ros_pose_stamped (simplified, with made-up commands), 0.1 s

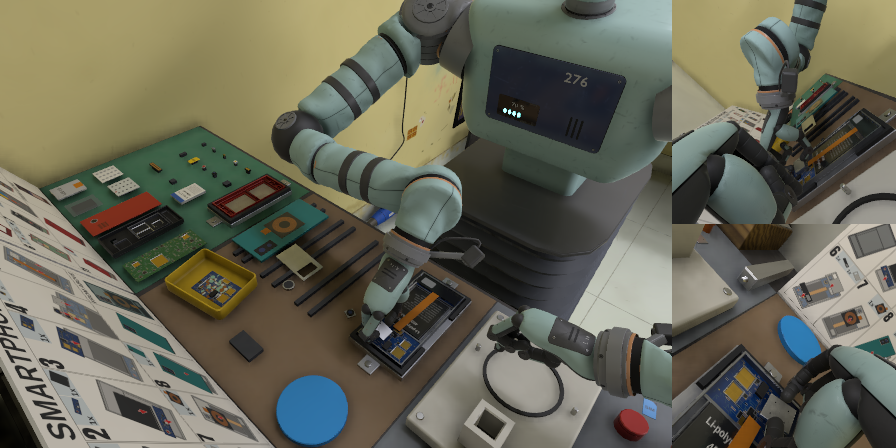R 483 -13 20, 3 0 -100, 100 -1 3, 9, tips 14 24 91, 15 54 92, 6 37 53. L 437 135 81, 2 -44 -90, -16 88 -44, 0, tips 18 -37 67, 15 -40 105, 5 -37 62. Base. Camera 804 197 537, -56 -52 -64, -69 73 1
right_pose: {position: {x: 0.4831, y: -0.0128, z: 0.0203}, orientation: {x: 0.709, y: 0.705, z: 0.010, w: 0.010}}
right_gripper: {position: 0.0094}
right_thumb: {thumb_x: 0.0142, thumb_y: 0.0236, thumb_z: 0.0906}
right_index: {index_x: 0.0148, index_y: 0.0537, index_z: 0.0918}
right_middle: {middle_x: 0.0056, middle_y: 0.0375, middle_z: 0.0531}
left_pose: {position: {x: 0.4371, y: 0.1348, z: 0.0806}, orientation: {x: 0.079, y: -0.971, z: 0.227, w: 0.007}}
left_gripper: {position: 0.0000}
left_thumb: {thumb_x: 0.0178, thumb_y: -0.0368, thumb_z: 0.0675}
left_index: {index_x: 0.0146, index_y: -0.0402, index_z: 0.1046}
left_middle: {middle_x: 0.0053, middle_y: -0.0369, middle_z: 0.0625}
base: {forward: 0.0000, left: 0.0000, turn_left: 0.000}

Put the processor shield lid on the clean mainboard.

right_pose: {position: {x: 0.4832, y: -0.0125, z: 0.0187}, orientation: {x: 0.706, y: 0.708, z: 0.009, w: 0.010}}
right_gripper: {position: 0.0000}
right_thumb: {thumb_x: 0.0143, thumb_y: 0.0272, thumb_z: 0.0889}
right_index: {index_x: 0.0149, index_y: 0.0494, index_z: 0.0901}
right_middle: {middle_x: 0.0056, middle_y: 0.0375, middle_z: 0.0530}
left_pose: {position: {x: 0.4373, y: 0.1347, z: 0.0805}, orientation: {x: 0.079, y: -0.971, z: 0.227, w: 0.007}}
left_thumb: {thumb_x: 0.0178, thumb_y: -0.0369, thumb_z: 0.0674}
left_index: {index_x: 0.0140, index_y: -0.0399, index_z: 0.1045}
left_middle: {middle_x: 0.0053, middle_y: -0.0368, middle_z: 0.0627}
base: {forward: 0.0001, left: 0.0001, turn_left: 0.000}
